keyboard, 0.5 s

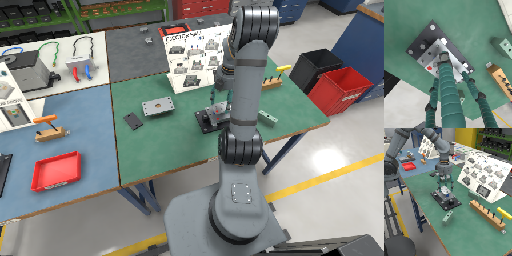R 149 653 600, 0 100 1, -31 -1 95, 81. Base. Camera 748, 0 82 57, 100 0 0

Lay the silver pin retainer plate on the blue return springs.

> f2 z10
